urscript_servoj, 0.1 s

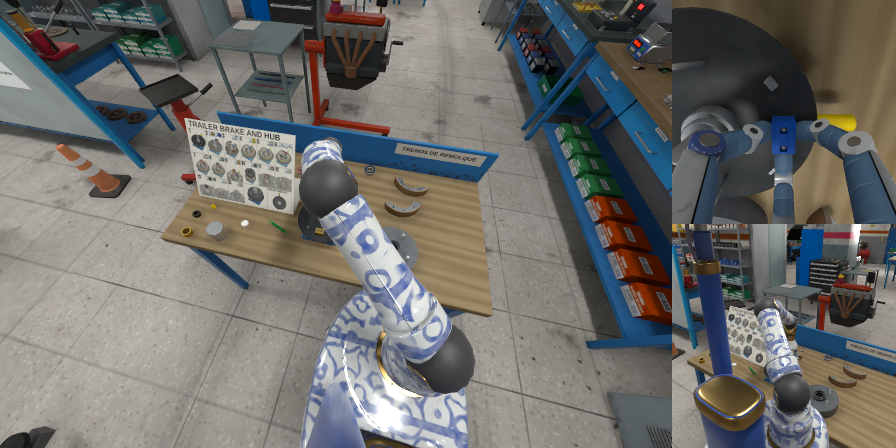R joints -58 56 -37 82 39 55 39, 510 319 901, 1 2 -100, 88 -48 0, 21, tips 0 -20 146, 17 9 146, -15 8 146. Torso joints 589. Base. Head 14 59. Camera 6 168 1598, 50 13 -85, 25 -97 0
servoj([-1.0109, 0.9767, -0.6524, 1.4258, 0.6818, 0.9539, 0.6825])
rq_move(217)
set_thumb([0.000, -0.020, 0.146])
set_index([0.017, 0.009, 0.146])
set_middle([-0.015, 0.008, 0.146])
set_torso([0.589])
set_base([0.000, 0.000, 0.0000])
set_head([0.2480, 1.0230])

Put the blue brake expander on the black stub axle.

servoj([-1.0116, 0.9772, -0.6522, 1.4263, 0.6816, 0.9528, 0.6829])
rq_move(209)
set_thumb([0.000, -0.023, 0.146])
set_index([0.018, 0.010, 0.146])
set_middle([-0.018, 0.010, 0.146])
